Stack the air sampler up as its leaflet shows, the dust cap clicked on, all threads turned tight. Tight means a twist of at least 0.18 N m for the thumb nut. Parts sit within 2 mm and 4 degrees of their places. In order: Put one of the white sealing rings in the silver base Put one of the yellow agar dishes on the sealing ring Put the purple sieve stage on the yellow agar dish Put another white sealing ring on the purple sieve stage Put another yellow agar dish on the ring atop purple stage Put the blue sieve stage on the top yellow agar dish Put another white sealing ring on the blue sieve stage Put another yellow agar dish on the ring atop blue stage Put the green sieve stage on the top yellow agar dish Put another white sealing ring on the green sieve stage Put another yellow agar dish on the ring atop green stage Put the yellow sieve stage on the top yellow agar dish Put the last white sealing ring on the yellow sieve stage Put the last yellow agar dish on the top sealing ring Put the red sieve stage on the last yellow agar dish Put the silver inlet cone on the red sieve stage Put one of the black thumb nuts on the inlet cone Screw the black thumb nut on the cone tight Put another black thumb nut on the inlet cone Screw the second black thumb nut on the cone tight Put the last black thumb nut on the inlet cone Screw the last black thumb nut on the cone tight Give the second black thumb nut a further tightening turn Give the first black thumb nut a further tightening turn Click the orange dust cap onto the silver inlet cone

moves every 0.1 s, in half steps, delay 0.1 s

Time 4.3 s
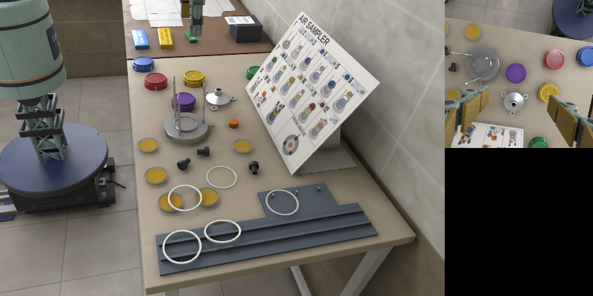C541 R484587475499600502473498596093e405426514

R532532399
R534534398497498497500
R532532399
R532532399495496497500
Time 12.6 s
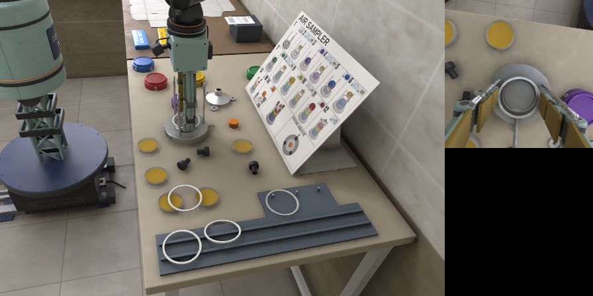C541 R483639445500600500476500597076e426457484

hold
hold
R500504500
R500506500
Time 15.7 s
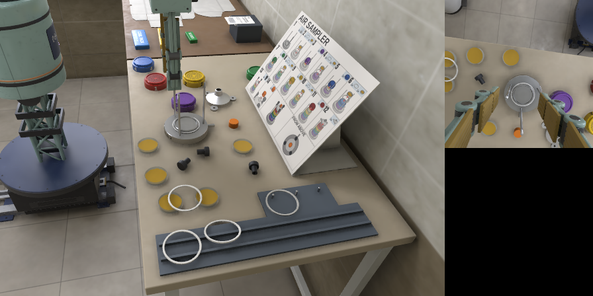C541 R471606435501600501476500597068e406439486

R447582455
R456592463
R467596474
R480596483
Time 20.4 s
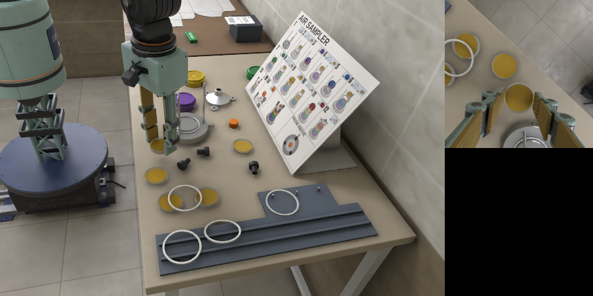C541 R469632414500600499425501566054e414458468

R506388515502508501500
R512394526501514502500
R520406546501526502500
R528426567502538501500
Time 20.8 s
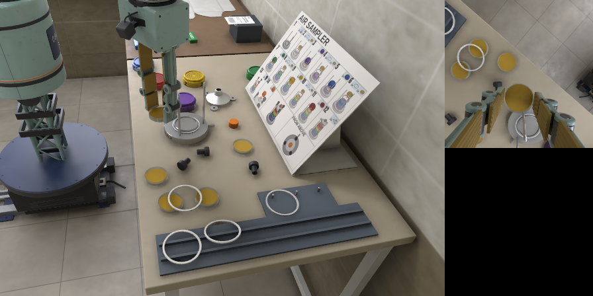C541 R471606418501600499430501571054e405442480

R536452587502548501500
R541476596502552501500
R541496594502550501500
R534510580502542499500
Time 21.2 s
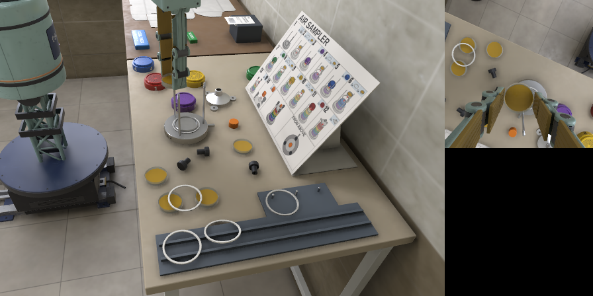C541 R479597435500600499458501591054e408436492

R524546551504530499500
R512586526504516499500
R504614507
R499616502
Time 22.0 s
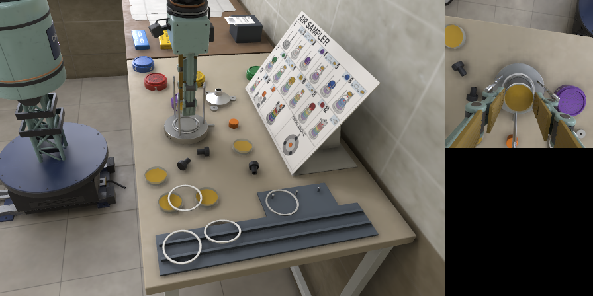C541 R483632445499600501475499597054e425455485

R499526498
hold
R500500500
hold
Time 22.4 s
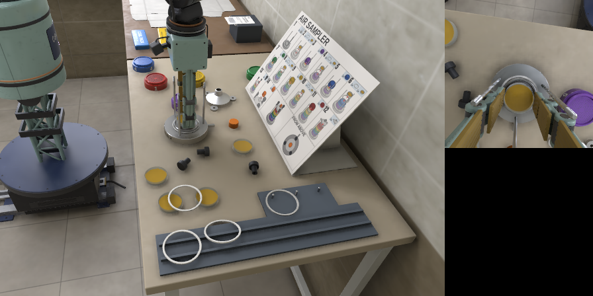C541 R483637445500600500475500597054e426457484

hold
hold
R500502500
R500506500
R500508500
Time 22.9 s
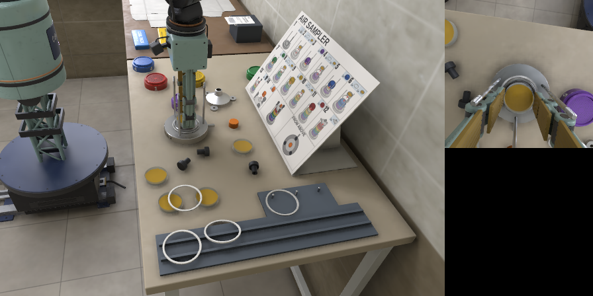C541 R483637445500600500475500597054e426457484

R500510500
R500508500
R500508500
hold
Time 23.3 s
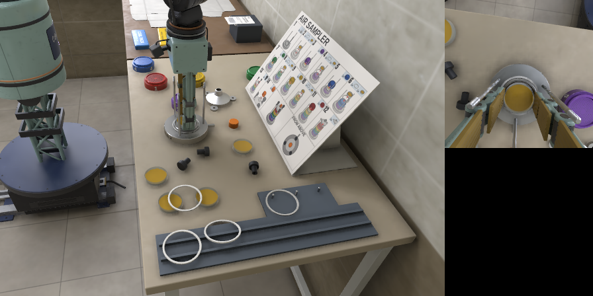C541 R483639445500600500475500597054e427458483

hold
R500502500500500500510
hold
hold
hold
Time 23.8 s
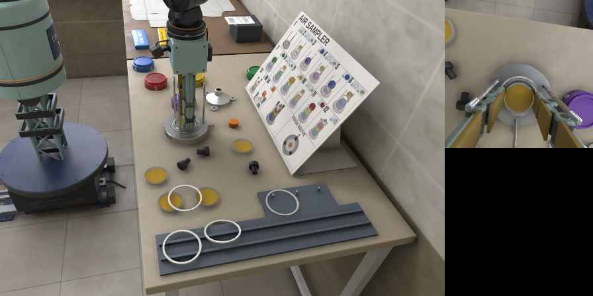C541 R483639445500600500475500597055e427458483

hold
hold
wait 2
R500478500
R500452500
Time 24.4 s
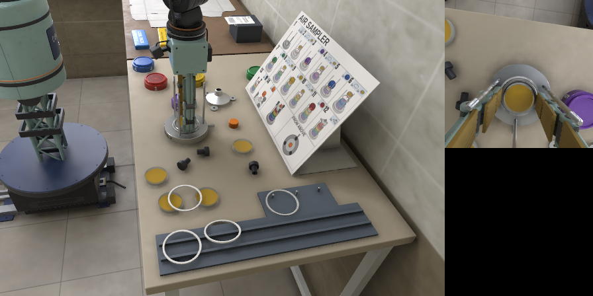C541 R483639445500600500475500597064e426458484

R498418501
R500400500
R500388500
R501386504
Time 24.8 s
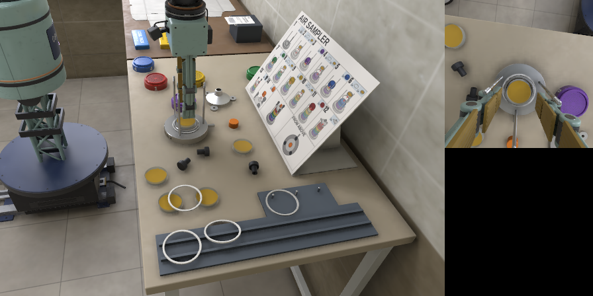C541 R483622445501600500475500597064e418446489

R497398520
R494414542
R490458572
R486504592501500502530
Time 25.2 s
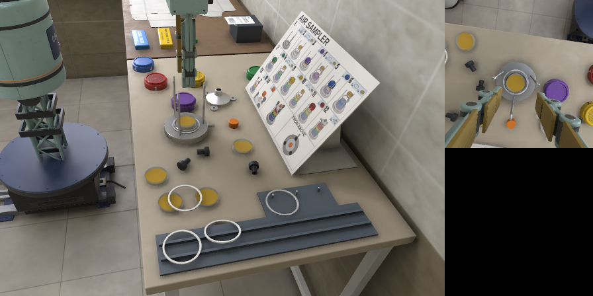C541 R482604449501600500475500597064e411437496

R486548598
R487568589
R488584572
R490596557
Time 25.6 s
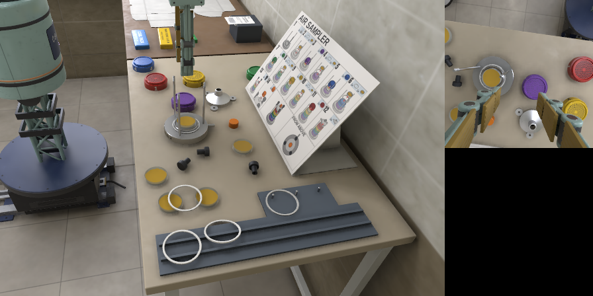C541 R479610467500600499476501597075e413434505

R492606538
R497606524
R500584513
R499556504
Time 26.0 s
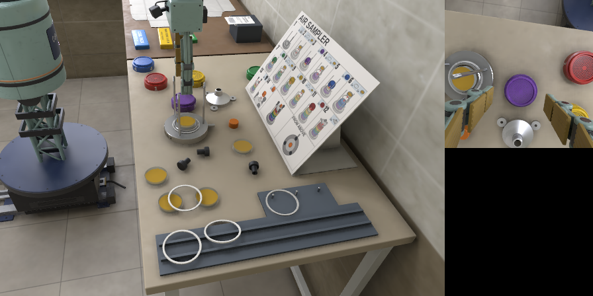C541 R478633477499600500475500597094e427447503

R498526501
hold
R500500500
hold
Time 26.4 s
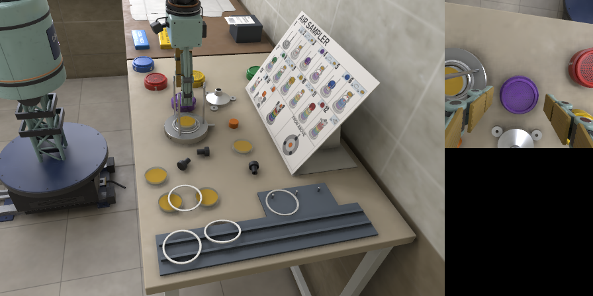C541 R478638477500600500475500597094e429449502

R500504500
R500514500
R500526500
R500530500
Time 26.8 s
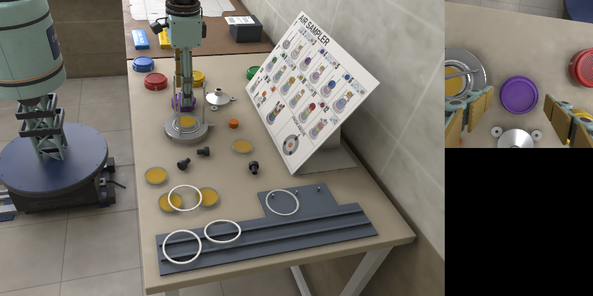C541 R478639477500600500475500597094e430450501

R500524500
R500516500
R500512500
R500508500
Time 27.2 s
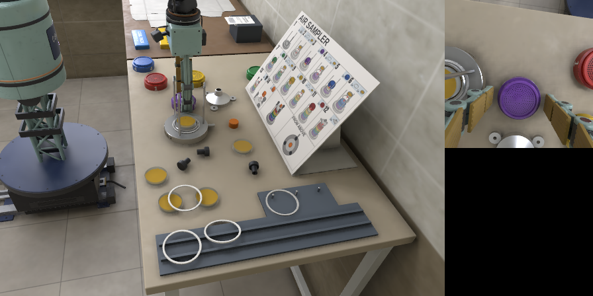C541 R478645477500600500475500597094e433454500

R500506500
R500504500
hold
R500500500500500500477
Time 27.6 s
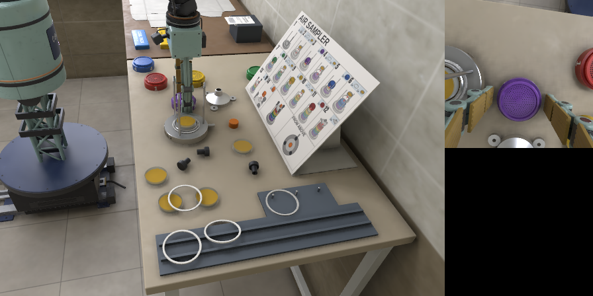C541 R478646477500600500475500597094e433455500

hold
hold
hold
hold
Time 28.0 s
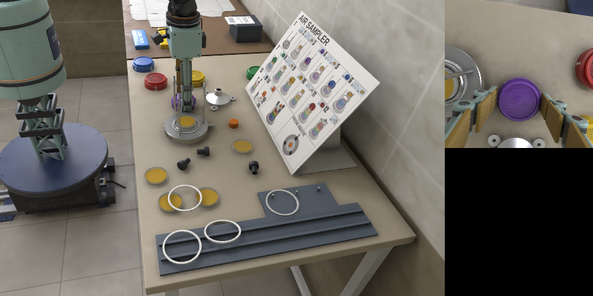C541 R478646477500600500475500597076e433455500

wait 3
R500480500
R500456500
R498424501
R500404500
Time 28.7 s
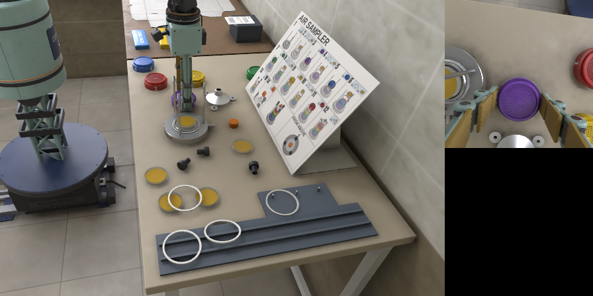C541 R478640477500600500475500597076e429449502

R501392498
R502390491
R503396480
R505398469
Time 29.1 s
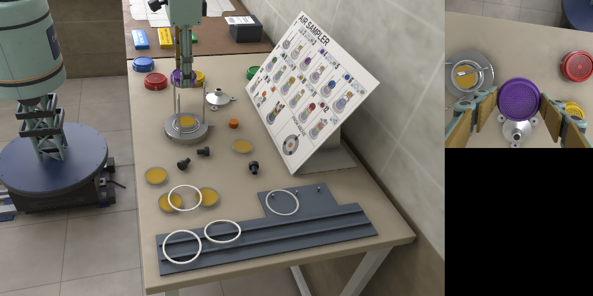C541 R478619476501600500475500597076e416436507

R508404452
R510414436
R513434419
R516456407
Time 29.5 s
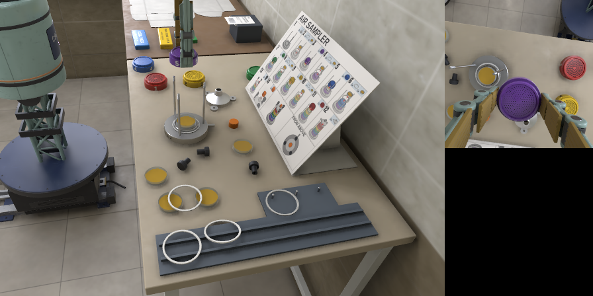C541 R479600465500600501475499597076e408430505

R514494406
R512532415
R509574441
R507598467
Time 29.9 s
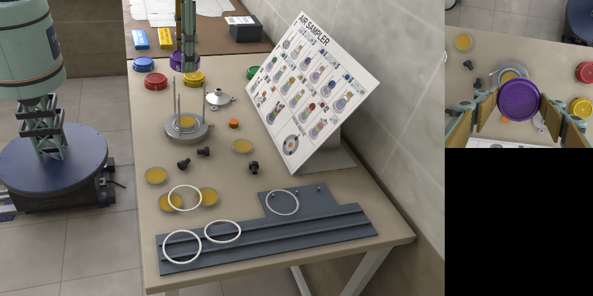C541 R482600447499600502475498597076e411438494

R502610487
R501612498
R501608502
R499602502
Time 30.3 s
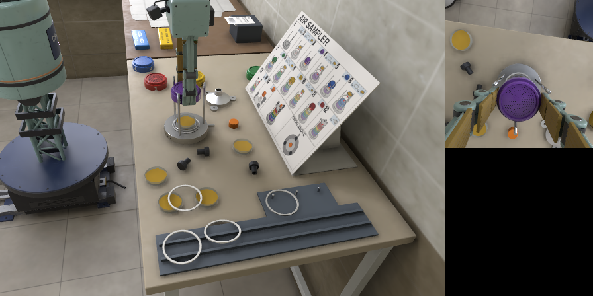C541 R483622445499600501475499597076e421450487

R499580502
R499554502
R501526502
R500508500
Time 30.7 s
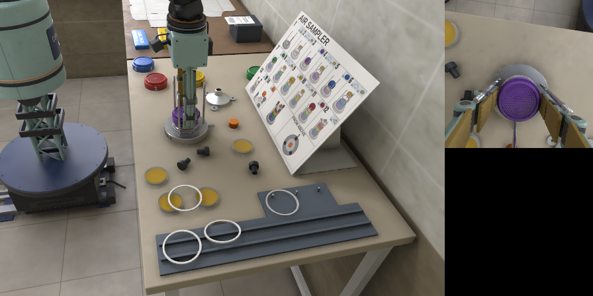C541 R483637445500600500475500597076e426457484

hold
hold
R500504500
R500508500
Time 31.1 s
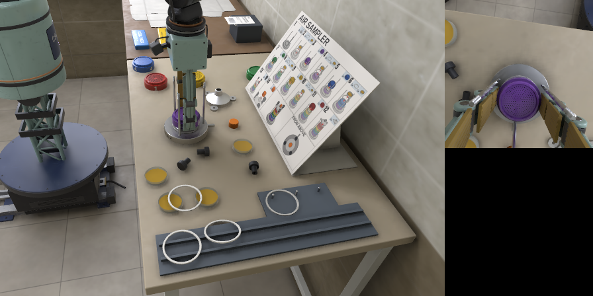C541 R483637445500600500475500597076e426457484

R500510500
R500510500
R500508500
R500506500
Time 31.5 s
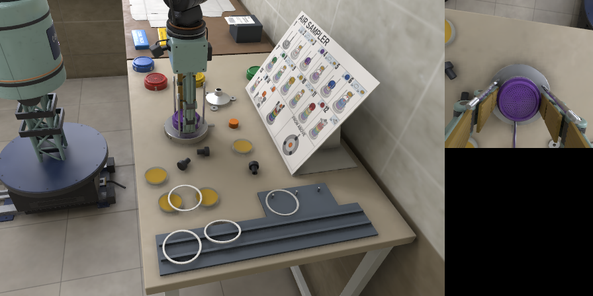C541 R483640445500600500475500597076e427459483

R500502500
hold
hold
R500502500500500500511
hold
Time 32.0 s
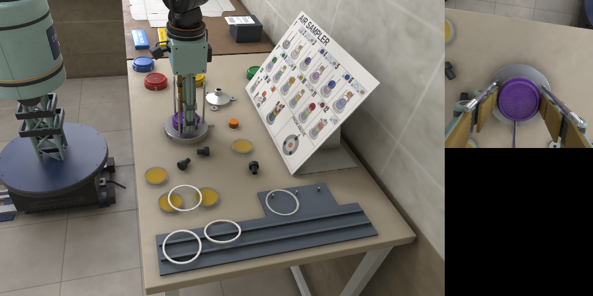C541 R483640445500600500475500597076e427459483

hold
hold
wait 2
R500478500
R500452500
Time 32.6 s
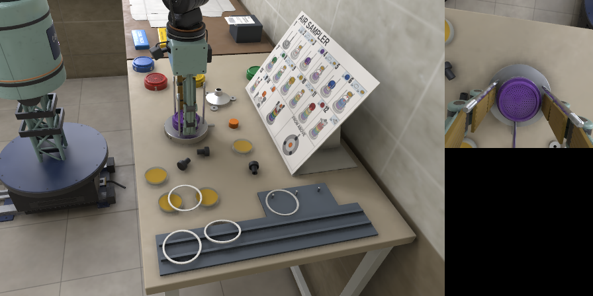C541 R483640445500600500475500597088e427458484

R500416500
R500398500
R500384500
R499384498
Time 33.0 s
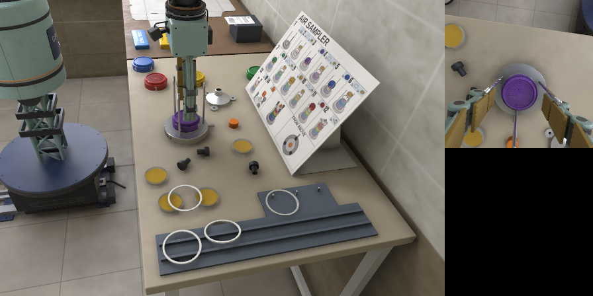C541 R483622445501600500475500597088e418446489

R502388485
R503398468
R504438436
R506484408
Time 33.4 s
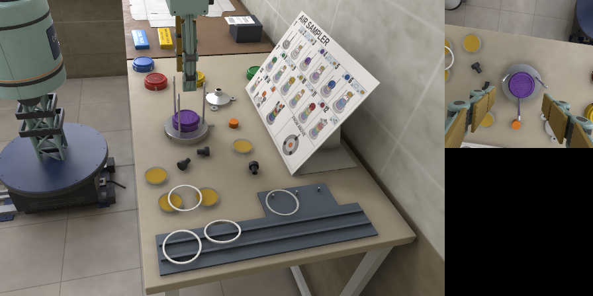C541 R483600441501600500475501597088e410438492

R509524391
R509540389
R509552391
R508560393
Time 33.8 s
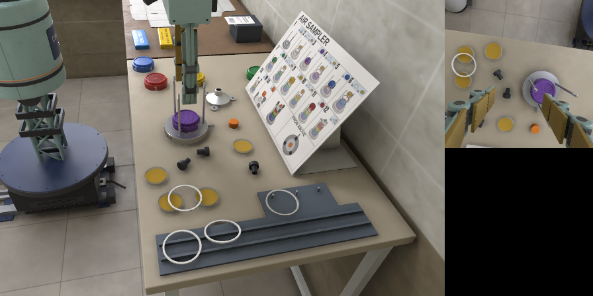C541 R484602422499600501475499597088e412447481

R507564398
R507566398
R507568398
R508572400
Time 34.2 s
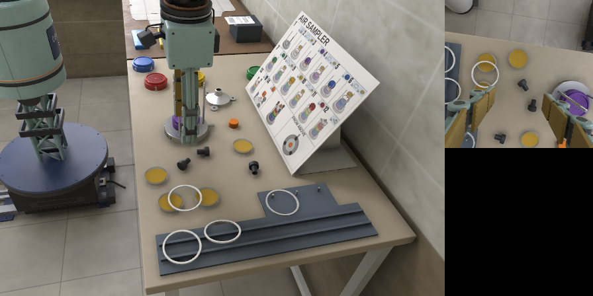C541 R486614401499600502475498597088e417462466

R506576408
R506582421
R504574449
R503558474
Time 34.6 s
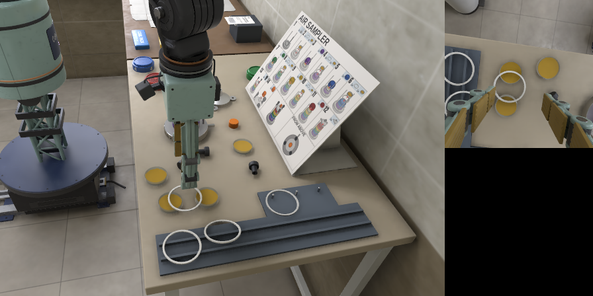C541 R487629383499600502475497597088e420480453

R500532492
R499512496
hold
hold
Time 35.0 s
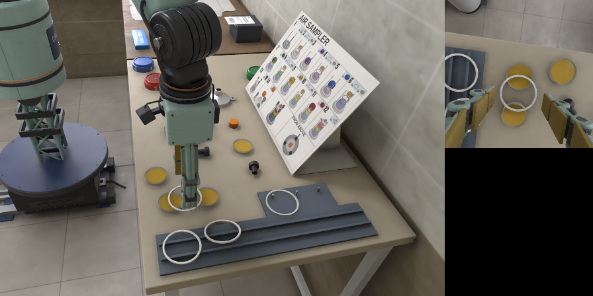C541 R488637380499600501475499597088e421486450

hold
hold
R500516500
R500528500
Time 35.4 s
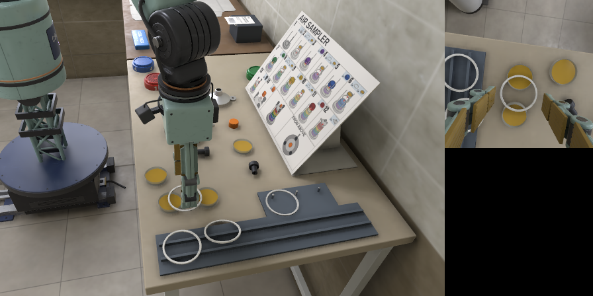C541 R488637380500600500475500597088e421485450

R500534500
R500526500
R500520500
R500514500
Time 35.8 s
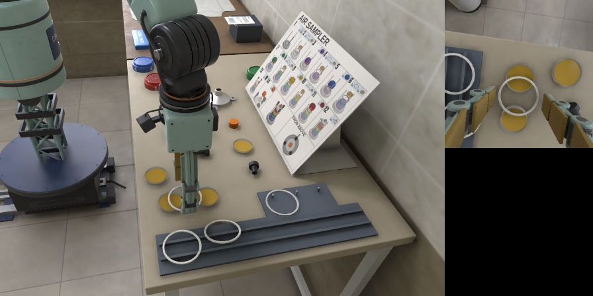C541 R488643380500600500475500597088e422489449

R500508500
R500504500
R500504500
hold
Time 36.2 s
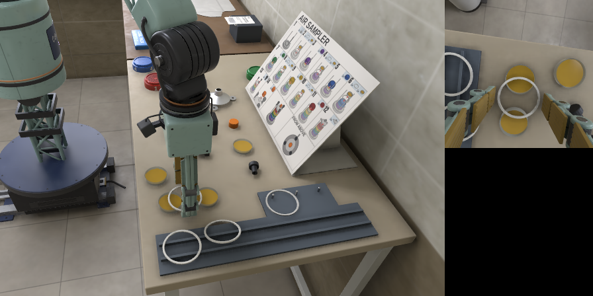C541 R488644380500600500475500597088e423490449

R500500500500500500486
hold
hold
hold
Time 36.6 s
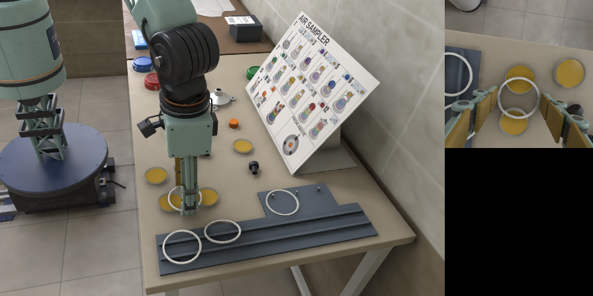C541 R488644380500600500475500597077e423490449

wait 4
R500478500
R499452504
R498422521
R498410542
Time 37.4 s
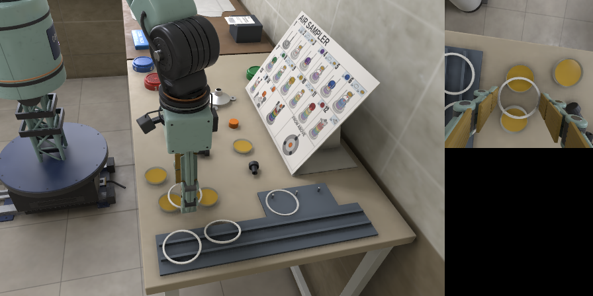C541 R488640380500600500475500597077e422487450

R495410566
R494420583
R495432593
R493432596
